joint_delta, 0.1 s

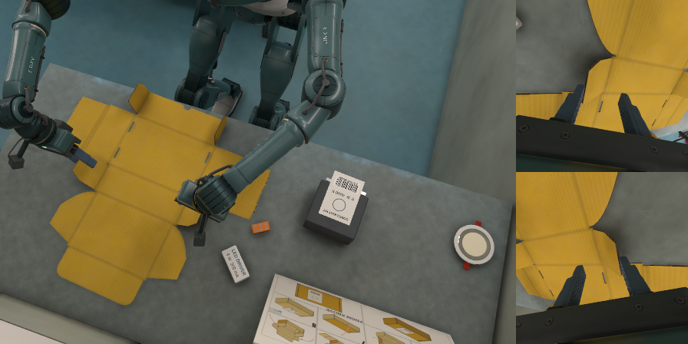R joints 87 23 -84 47 -74 83 -157, 624 -147 68, 0 39 -92, 0 -92 -39, 52. L joints 90 25 -91 50 -70 79 -156, 621 153 67, 2 -37 -93, 1 -93 37, 52. Torso joints 288. Base. Camera 802 394 1080, -30 -13 -95, -39 92 0

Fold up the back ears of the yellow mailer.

R488488531494534485498488 L488485532486535490495488 B500500500
